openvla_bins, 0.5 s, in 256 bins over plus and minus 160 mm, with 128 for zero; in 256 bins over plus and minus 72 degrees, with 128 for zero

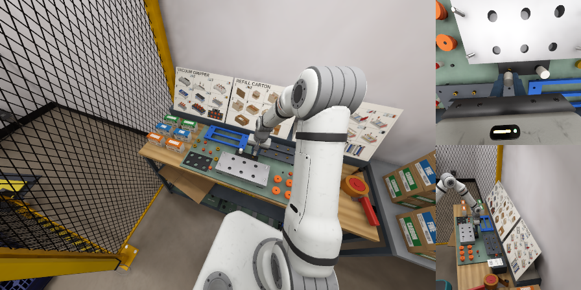R 214 43 831, 0 62 79, -94 -26 21, 19. Base. Camera 1573, 0 -62 -79

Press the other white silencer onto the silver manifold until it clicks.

127 131 131 127 130 129 1 128 128 128
